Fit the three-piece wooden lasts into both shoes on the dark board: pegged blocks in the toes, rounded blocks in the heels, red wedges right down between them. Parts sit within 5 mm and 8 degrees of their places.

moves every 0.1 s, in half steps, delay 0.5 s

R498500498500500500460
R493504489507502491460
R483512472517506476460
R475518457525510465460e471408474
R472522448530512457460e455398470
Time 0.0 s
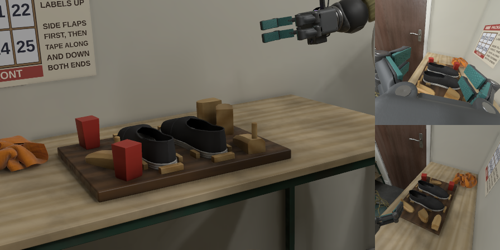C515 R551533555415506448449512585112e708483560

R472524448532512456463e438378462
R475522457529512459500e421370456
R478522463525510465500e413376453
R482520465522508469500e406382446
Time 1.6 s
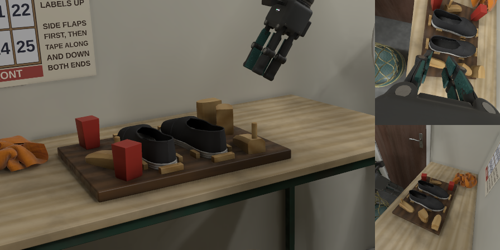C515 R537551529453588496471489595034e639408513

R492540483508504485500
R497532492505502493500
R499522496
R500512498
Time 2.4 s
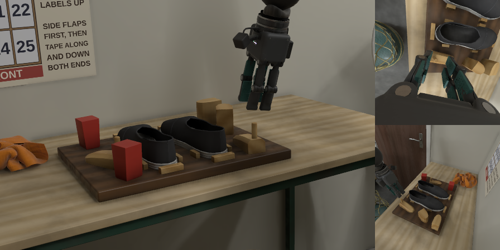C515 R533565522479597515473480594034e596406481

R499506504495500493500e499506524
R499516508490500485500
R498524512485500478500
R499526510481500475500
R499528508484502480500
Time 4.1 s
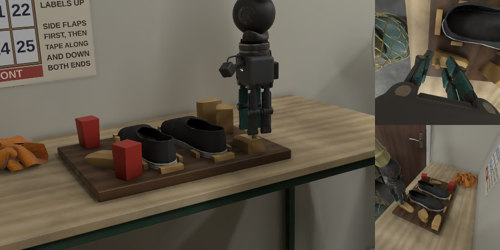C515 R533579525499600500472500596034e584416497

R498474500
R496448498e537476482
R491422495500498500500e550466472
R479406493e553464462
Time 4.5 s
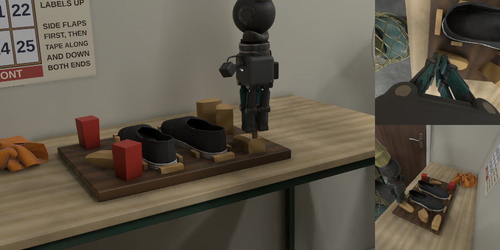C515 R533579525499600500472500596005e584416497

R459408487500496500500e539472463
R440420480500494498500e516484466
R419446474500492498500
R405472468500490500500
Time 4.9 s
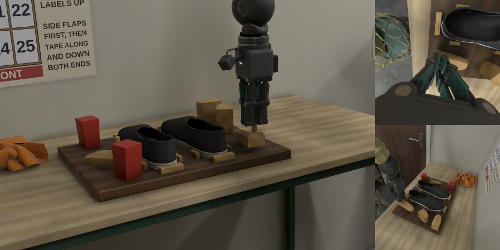C515 R532571524499600500471500596005e591411493

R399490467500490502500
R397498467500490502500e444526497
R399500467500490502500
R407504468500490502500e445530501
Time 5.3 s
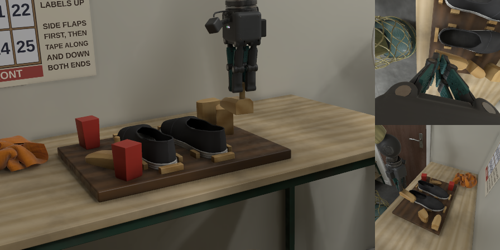C515 R522553521499600500468500595005e595407485

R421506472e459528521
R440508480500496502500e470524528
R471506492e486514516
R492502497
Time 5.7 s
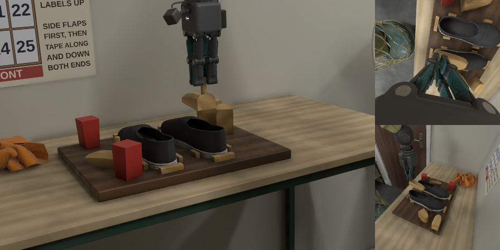C515 R501550514500600500461500592000e582413483

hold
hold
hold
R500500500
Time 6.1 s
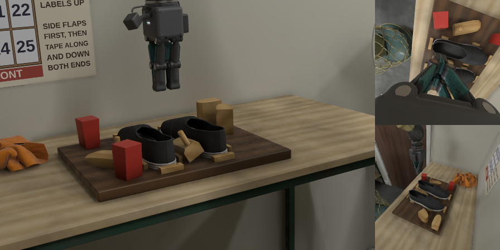C515 R485552509499600500457500590000e575418486

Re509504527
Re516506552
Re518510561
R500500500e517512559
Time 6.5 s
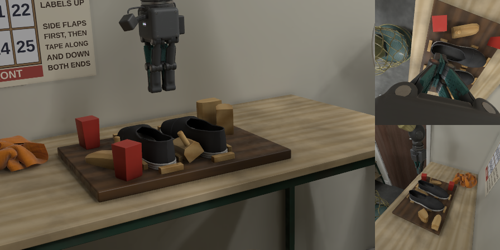C515 R485552509499600500457500590000e576418486

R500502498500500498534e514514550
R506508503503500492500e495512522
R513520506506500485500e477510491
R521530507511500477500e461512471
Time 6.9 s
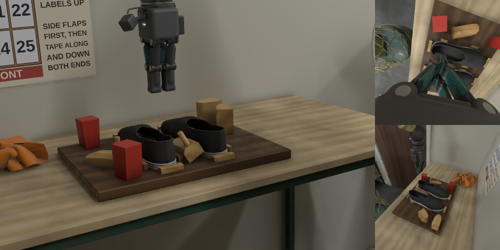C515 R485551509499600500457499590000e578419495

R525536507513500473500e452520468
R527538511511500473500e452526480
R527536513511500473500e456528484
R523530509511500477500e461526489
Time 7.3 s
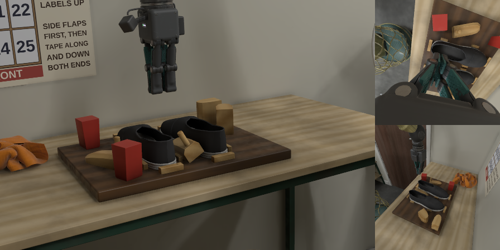C515 R486553510503600501457500590023e577421500

R516522504508500483500e472522498
R512514503506500487500e483518508
R509510505505500491500e489514511
R506506501
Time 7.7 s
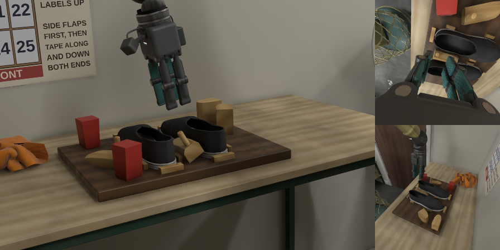C515 R492561512521597510457501590034e568426495

R502504498500500498500
R500502498500500498500
hold
hold
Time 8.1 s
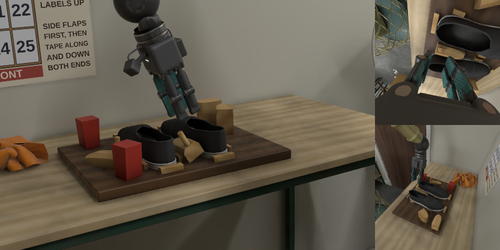C515 R495565513533593515457501590034e563430496

hold
R502512502503500494500e488516513
R500524502505498489500e477532521
R500532502508498487500e470536516
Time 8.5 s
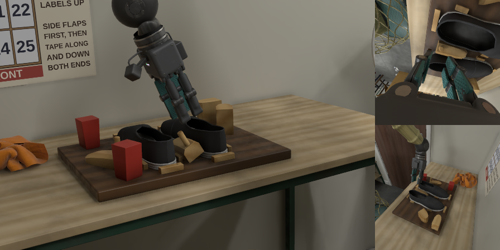C515 R495566513535592516457501590034e563431496

R500532502507500489500e473534519
R502532500e484532530
R502530502e491524527
R502518502
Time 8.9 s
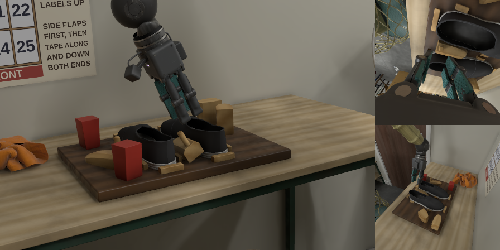C515 R496567513538591517457501590034e560434498

hold
hold
hold
R500500500500500500466
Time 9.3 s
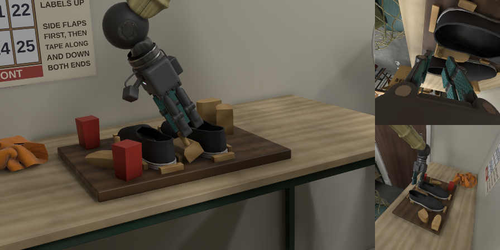C515 R496574514543588521457500590034e556441503

hold
hold
R500500500
hold
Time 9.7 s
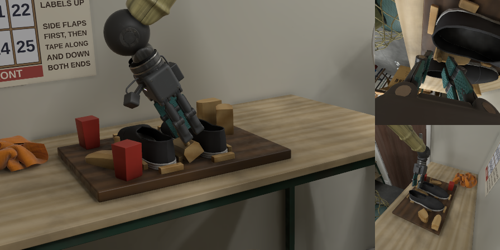C515 R496576514543588521456500590034e556441504

R500492500
R500484500
R500474500
R500466500
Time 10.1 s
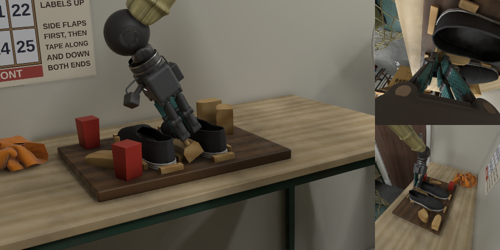C515 R496576514543588521456500590011e556441504

R498442500498500502500e532472504
R496418499495500505500e549460510
R490408499490500515500e568454521
R485412494485502524500e577452526
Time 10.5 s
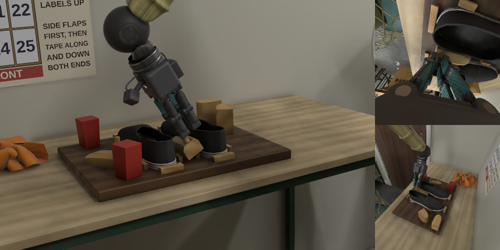C515 R496573514543588521456500590011e557439503

R477440491477502539500e578452520
R469470490470502549500e573458515
R469494490474504543500e555480527
R475506493482504532500e537500539
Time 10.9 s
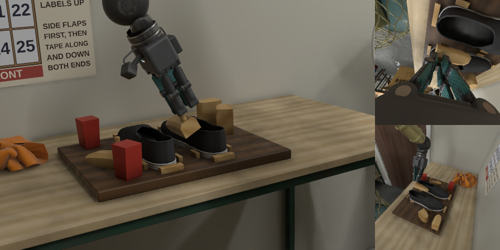C515 R494557514538591517456501590011e567431505

R484518496490500517500
R494520499
R498514498
R500506498
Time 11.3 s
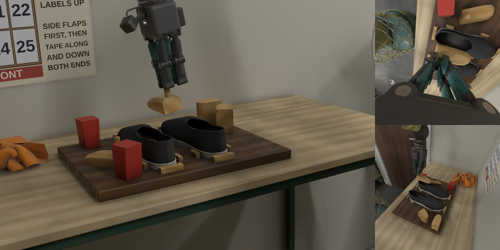C515 R489549511509600500457504590011e582423509

R500502500
hold
hold
hold
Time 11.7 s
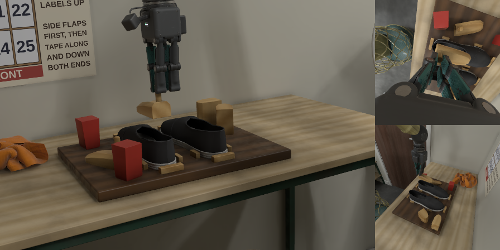C515 R487552511502600495457505590011e583425513

R500506502497500496500
R499512504491500491500
R497516508481500488500
R495514511474500485500
R494518515470500484500e488570579
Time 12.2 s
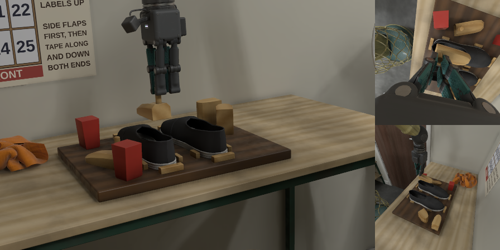C515 R487553511502600495457505590011e583425513

R492524519472500486500
R489530521481500492500
R489528521490500497500
R489528521
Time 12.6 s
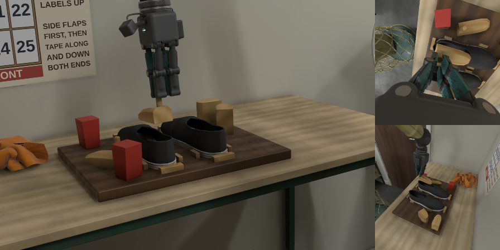C515 R486555512509599485458517589011e580433522

R489530523506500503500
R492534517517500508500
R495530509528500514500e491466459
R498528502536500517500e489454442
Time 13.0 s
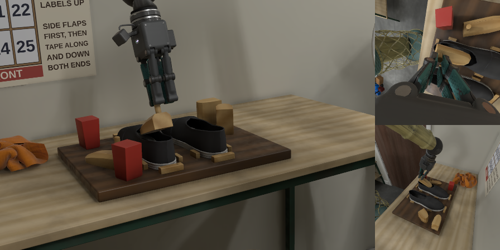C515 R484561517518593468460536584011e577446534

R498528504536502517500
R494526513530502514500
R491522521525500511500
R486516528515500508500
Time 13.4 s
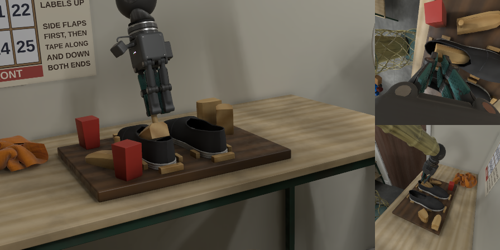C515 R482567520514596474458530586011e574445531

R484510534509500505500
R481506538
R484504534e494516513
R486504528e496514514
